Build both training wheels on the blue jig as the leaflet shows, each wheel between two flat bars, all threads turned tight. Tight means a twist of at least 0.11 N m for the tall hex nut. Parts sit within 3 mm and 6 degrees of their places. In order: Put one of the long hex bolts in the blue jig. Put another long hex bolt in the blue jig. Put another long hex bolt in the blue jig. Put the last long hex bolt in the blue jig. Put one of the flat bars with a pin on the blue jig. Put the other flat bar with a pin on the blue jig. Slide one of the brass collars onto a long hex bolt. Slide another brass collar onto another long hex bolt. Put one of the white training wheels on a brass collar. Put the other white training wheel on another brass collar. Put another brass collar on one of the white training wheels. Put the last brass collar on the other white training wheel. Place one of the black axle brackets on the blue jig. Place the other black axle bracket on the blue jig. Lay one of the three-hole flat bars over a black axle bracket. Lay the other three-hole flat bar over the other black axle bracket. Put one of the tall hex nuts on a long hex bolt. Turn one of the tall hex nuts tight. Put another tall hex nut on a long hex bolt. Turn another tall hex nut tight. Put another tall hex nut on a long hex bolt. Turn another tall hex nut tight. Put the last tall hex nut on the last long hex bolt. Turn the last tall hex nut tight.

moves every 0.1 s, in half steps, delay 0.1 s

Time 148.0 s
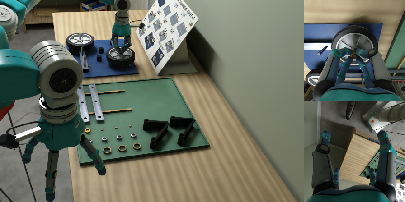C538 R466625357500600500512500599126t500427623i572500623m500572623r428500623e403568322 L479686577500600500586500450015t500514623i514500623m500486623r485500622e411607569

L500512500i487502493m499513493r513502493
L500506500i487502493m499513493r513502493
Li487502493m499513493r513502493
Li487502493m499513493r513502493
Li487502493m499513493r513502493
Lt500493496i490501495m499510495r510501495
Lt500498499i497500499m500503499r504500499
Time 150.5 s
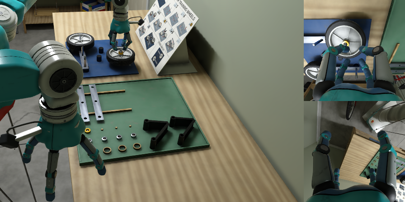C538 R466625357500600500512500599126t500427623i572500623m500572623r428500623e403568322 L478677567500600500586500450035t500525623i524500623m500476623r476500623e408604569

L481492394
L480496393
L480498393
L480498393
L481498394
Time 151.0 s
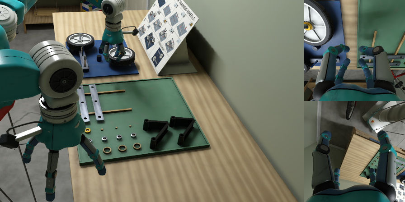C538 R466625357500600500512500599126t500427623i572500623m500572623r428500623e403568322 L473675538500600501586500450036t500525623i524500623m500476623r476500623e409604569

L481498394
L481498394e554506479
L481500394e562508473
L481498392
L481502394500498500500
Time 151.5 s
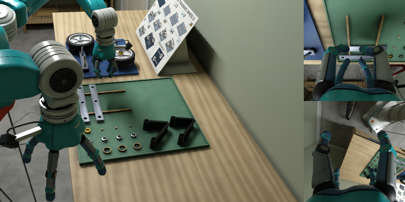C538 R466626357500600500512500599126t500427623i572500623m500572623r428500623e403568322 L468675510500600500586500450036t500525623i524500623m500476623r476500623e423607564

L481504394
L481510394
L481516397e578520437
L481522402e573520431
L483530410
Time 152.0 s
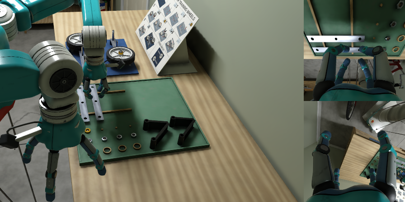C538 R466626357500600500512500599126t500427623i572500623m500572623r428500623e403568322 L463678482500600501587500450036t500525623i524500623m500476623r476500623e444612550

L486544428
L488554444
L492552466
L494544485
L496524495
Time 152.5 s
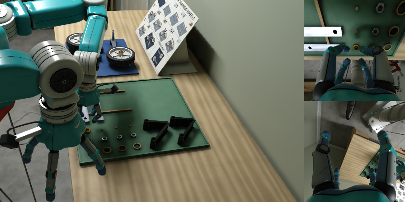C538 R466626357500600500512500599126t500427623i572500623m500572623r428500623e403569322 L460690464500600501587501450036t500525623i524500623m500476623r476500623e457621534

hold
hold
hold
hold
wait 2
L500510500497500500500
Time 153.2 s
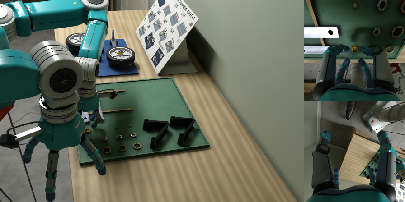C538 R466626357500600500512500599126t500427623i572500623m500572623r428500623e403569322 L459694463500600501587500450036t500525623i524500623m500476623r476500623e457624533

L501524502
L500530503
L497528500
L497522500
L498516501
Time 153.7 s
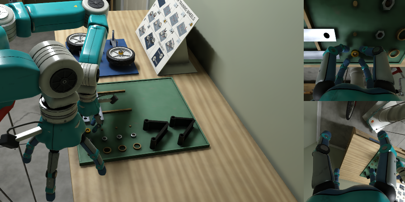C538 R466626357500600500512500599126t500427623i572500623m500572623r428500623e403569322 L460700463500600499587500450036t500525623i524500623m500476623r476500623e457627534

hold
Lt500497500i496500500m500504500r504500500
Lt500496500
Lt500496500
Lt500496500i496500500m500504500r504500500
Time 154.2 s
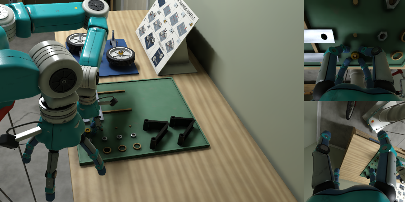C538 R466626357500600500512500599126t500427623i572500623m500572623r428500623e403569322 L460702463500600499587500450030t500522623i522500623m500478623r478500623e457629533

Lt500496500i496500500m500504500r504500500
Lt500496500m500504500r504500500
Lt500496500i496500500m500504500r504500500
Lt500496500i496500500m500504500r504500500
Lt500496500m500504500r504500500
Lt500499500i496500500m500504500r505500500
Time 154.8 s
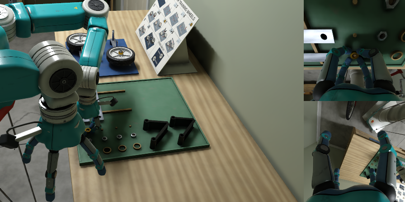C538 R466626357500600500512500599126t500427623i572500623m500572623r428500623e403569322 L460702463500600499587499450020t500516623i517500623m500483623r483500623e457629533

L498504501t500501500i496500500m500499500r499500500
Lt500498499i498500499m500502499r503500499
Lt500493497i493500496m500508496r508500496
Lt500489495i489500494m500514494r514500493
Lt500489495i487500493m500515493r516500492
Lm500515493
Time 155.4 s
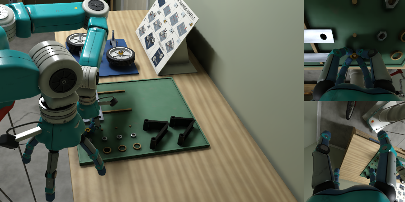C538 R466626357500600500512500599126t500427623i572500623m500572623r428500623e403569322 L460702463500600499587499450016t500514623i514500622m500484622r484500623e457629533

hold
hold
L498490501
L498476501
L500454500e500466503
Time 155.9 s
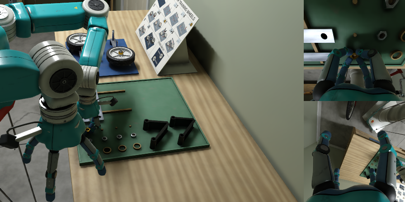C538 R466626357500600500512500599126t500427623i572500623m500572623r428500623e403569322 L460701463500600499587500450016t500514623i514500622m500485623r485500622e457629533

Re499498498 L498440501
L497432502
L497430510
L492440536
L487448562
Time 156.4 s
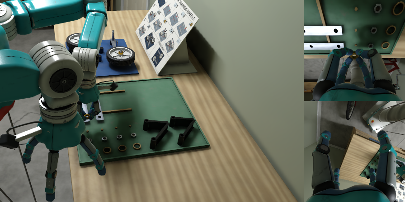C538 R466626357500600500512500599126t500427623i572500623m500572623r428500623e403568322 L459685465500600499587499450016t500514623i514500622m500485623r485500622e456618535

L481462584
L477472597
L477480602
L477484602
L477488602
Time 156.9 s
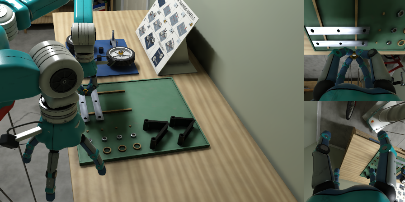C538 R466626357500600500512500599126t500427623i572500623m500572623r428500623e403568322 L454677489500600499587499450015t500514623i514500622m500485623r485500622e437610556

L477490602
L478492604
L478496604
L476496605
L478496604m499515492
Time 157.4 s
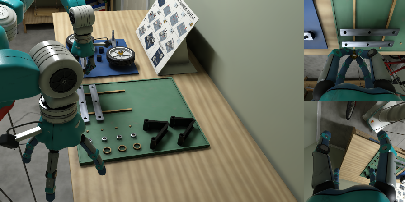C538 R466625357500600500512500599126t500427623i572500623m500572623r428500623e403568322 L449676517500600499587499450015t500514623i514500622m500485623r485500622e406602569

L478498604m499515492e406480501
L478498604m499515492
L477496602i489499495m499515493
L475498604m499514493r514499493
L478498604m499514493r514499493
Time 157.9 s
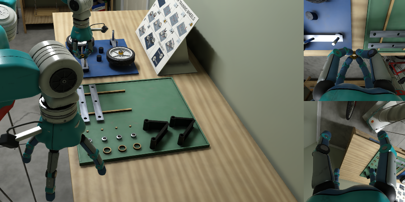C538 R466625357500600500512500599126t500427623i572500623m500572623r428500623e403568322 L443676545500600499587499451015t500514623i514500622m500485622r485500622e381596569

L478498604i488499494m499514492r514499493
L478496604i488499494m499514493r514499493e470500493
L477496602i488499494m499514493r514499493e475506496
L478496604i488499494m499514493
L478498604i488499494m499514493
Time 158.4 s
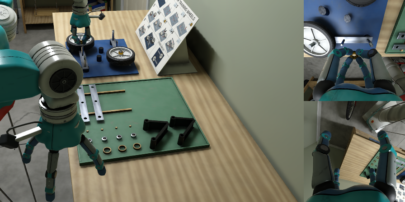C538 R466626357500600500512500599126t500427623i572500623m500572623r428500623e403568322 L437675572500600499587499450015t500514623i514500622m500485622r485500622e371595566

L477498602i488499494m499514493
L477498600i488499494m499514493
L481504589m499514493e512514509
L484512572m499514493
L491520544m499514493
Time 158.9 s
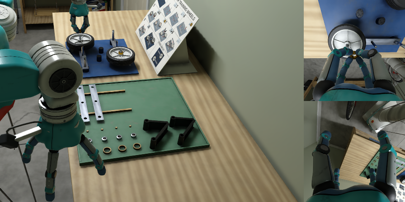C538 R466625357500600500512500599126t500427623i572500623m500572623r428500623e403568322 L432676598500600499587499450015t500514623i514500622m500485622r485500622e371596567

L496524521m499514493r513499494
L499516506m499514493
Lm499514493
Lm499514493
Lm499514493
Lm499514493
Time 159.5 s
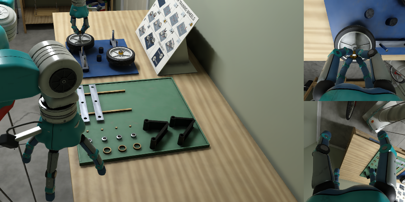C538 R466625357500600500512500599126t500427623i572500623m500572623r428500623e403568322 L431681603500600499587499450015t500514623i514500622m500485622r485500623e374598569

Lm498514493
Lm498514493
Lm498514493
Lm498514493
Lm498514493
L499498498m498514493
L498504497m498514493
L499510496m498514493
L500510497m498514493
L499508498m498514493
L498508501m498514493
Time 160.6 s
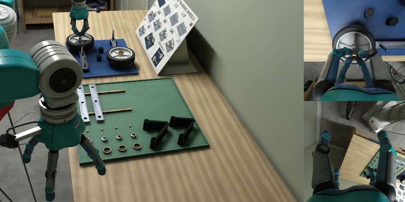C538 R466625357500600500512500599126t500427623i572500623m500572623r428500623e403568322 L431683602500600499587499450015t500514623i514500622m500485622r485500623e375598569

L498508501m498514493
L500504500m498514493
Lm498514493
Lm498514493
Lm498514493
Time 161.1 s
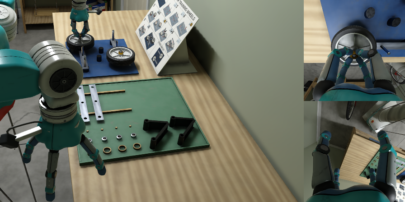C538 R466625357500600500512500599126t500427623i572500623m500572623r428500623e403568322 L431684602500600499587499450015t500514623i514500622m500485622r485500623e376598569

L498500501m498514493
L498508501m498513493
L497516500m498513493
L499516498m498513493
L500512500m498513493
L500506500m498513494
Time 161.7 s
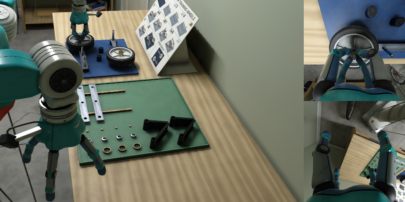C538 R466625357500600500512500599126t500427623i572500623m500572623r428500623e403568322 L431688602500600499587499450015t500514623i514500622m500485622r485500623e377599569

Lm498513494
Lm498513493
Lm498514493
Lt500493496i491500495m499511495r510500495
Lt500497499i497500499m500504499r504500499
Lt500501500i501500500m500499500r499500500
Lt500502500i502500500m500498500r498500500
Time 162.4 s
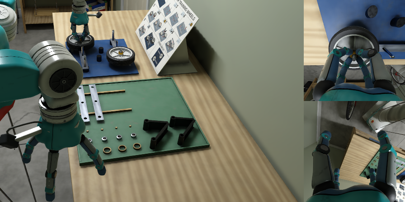C538 R466625357500600500512500599126t500427623i572500623m500572623r428500623e403568322 L431688602500600499587499450017t500514623i515500623m500484623r484500623e377599569

Lt500503500i503500500m500497500r497500500
Lt500504500i504500500m500496500r496500500
Lt500507500i507500500m500493500r493500500
Lm500495500
Lt500505500r496500500
hold
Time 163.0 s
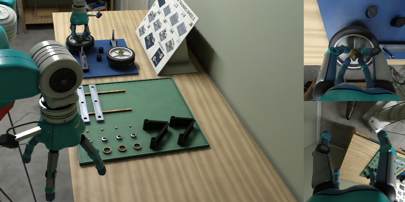C538 R466625357500600500512500599126t500427623i572500623m500572623r428500623e403568322 L431688602500600499587499450031t500522623i522500622m500477623r477500623e377599569

Li501500501m500499500
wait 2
L500478500
L502458496500498500500
L512448479500490500500e481494494
L525448456500480500500
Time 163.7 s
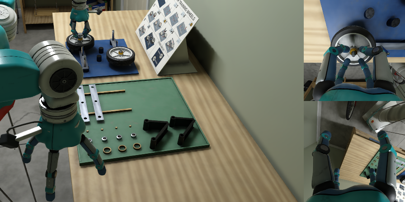C538 R466625357500600500512500599126t500427623i572500623m500572623r428500623e403568322 L432683601500600499588499452034t500524623i524500623m500476623r477500623e376598569

L543458433500468500500
L552474416501460502500
L559486409500458500500
L559494409500456500500
L559498409500454500500
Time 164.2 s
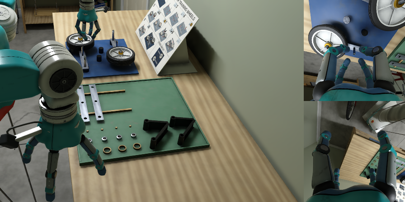C538 R466626357500600500512500599126t500427623i572500623m500572623r428500623e403568322 L444675581500600500598500482034t500524623i524500623m500476623r477500623e377595568

L559498406500454500500
L559498406500454500500
L558498407499454498500
L558498407499454498500
L558498407498454501500
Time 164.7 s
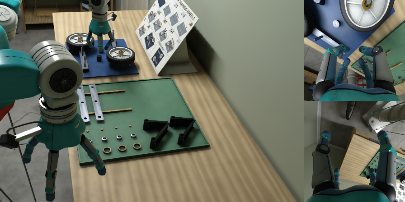C538 R466625357500600500512500599126t500427623i572500623m500572623r428500623e403568322 L460675556500600500597500523034t500524623i524500623m500476623r477500623e391598570

L559498409500456500500
L559498409500456500500
L558498407500454500500
L558498407500454500500e591524475
L558498407500454500500
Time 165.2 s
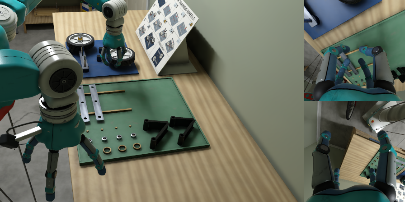C538 R466625357500600500512500599126t500427623i572500623m500572623r428500623e403568322 L476675531499600500580501560034t500524623i524500623m500476623r477500623e413606568

L558496407499454498500
L558500407500454500500
L559498409502456499500
L558498407502456499500
L556498408499454498500e576510428
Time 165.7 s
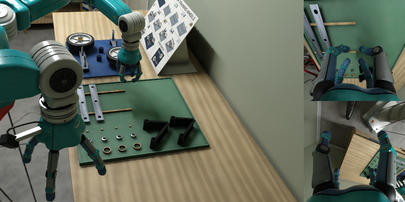C538 R466626357500600500512500599126t500427623i572500623m500572623r428500623e403568322 L492675506500600500549500587034t500524623i524500623m500476623r477500623e437612556

L558498407499454498500
L558496407500456500500
L558498407500456500500
L556500408502456499500
L555504409500456497500
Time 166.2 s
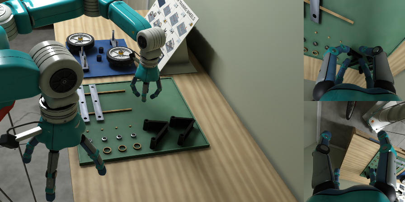C538 R466626357500600500512500599126t500427623i572500623m500572623r428500623e403569322 L508676481499600500509500600034t500524623i524500623m500476623r477500623e456615534

L554510412499458498500
L549524421499462498500
L539534436502468499500
L524538459502480499500
L511536482499490498500
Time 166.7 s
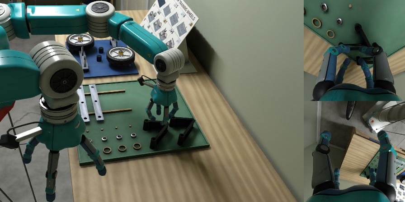C538 R466626357500600500512500599126t500427623i572500623m500572623r428500623e403569322 L521682460499600500474499597034t500524623i524500623m500476623r477500623e465621508

L504522495
hold
hold
hold
hold
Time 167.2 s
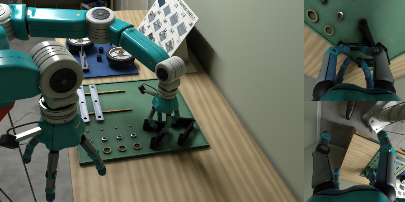C538 R466626357500600500512500599126t500427623i572500623m500572623r428500623e403569322 L522686458500600500472500596034t500524623i524500623m500476623r477500623e466624504

hold
hold
L496512501
L494528502500498500500
L493538500
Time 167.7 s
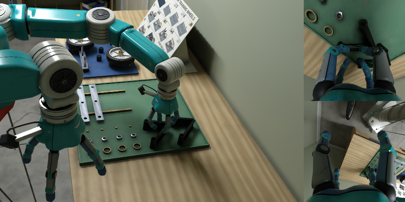C538 R466626357500600500512500599126t500427623i572500623m500572623r428500623e403569322 L522688459500600500472500596034t500524623i524500623m500476623r477500623e466624504

L496536501
L497530500
L498520501
L497508500
hold
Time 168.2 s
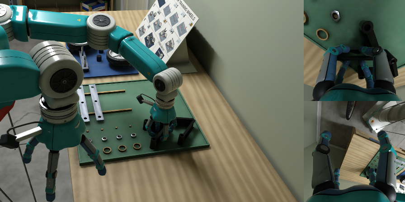C538 R466626357500600500512500599126t500427623i572500623m500572623r428500623e403569322 L521697459500600500471500596034t500524623i524500623m500476623r477500623e466629504

hold
hold
Lt500495500i494500500m500505500r505500500
hold
Lt500495500
Lt500495500i494500500m500505500r505500500
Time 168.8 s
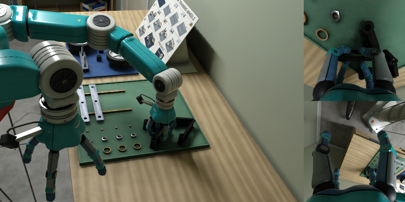C538 R466626357500600500512500599126t500427623i572500623m500572623r428500623e403569322 L521697458500600500471500596027t500520623i519500624m500480623r480500623e466629504

L498498501t500495500i494500500m500505500r505500500
Lt500495500i494500500m500505500r505500500
Lt500495500i494500499m500505500r505500500
Lt500495500i494500499m500505500r505500500
Lt500495500i494500500m500505500r505500500
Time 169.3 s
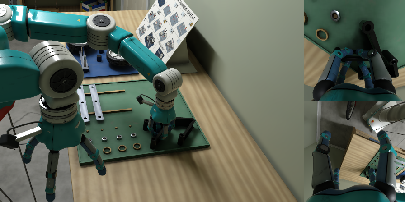C538 R466626357500600500512500599126t500427623i572500623m500572623r428500623e403569322 L521697459500600500471500596014t500513623i512500623m500486623r486500623e466630504

Lt500495500i495500500m500505500r505500500
Lt500495500i500500499m500506500r506500500
Lt500500499i501500499m500504500r501500500
Lt500492495i485500492m500512493r513500492
Lt500484489i474500483m500522483r523500483
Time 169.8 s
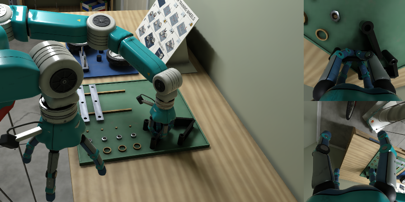C538 R466626357500600500512500599126t500427623i572500623m500572623r428500623e403569322 L521697459500600500471500596006t500510624i511500623m500490625r489500624e466630504

Li475500484
Li477500485m500520486r520500487
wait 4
L499494498
hold
hold
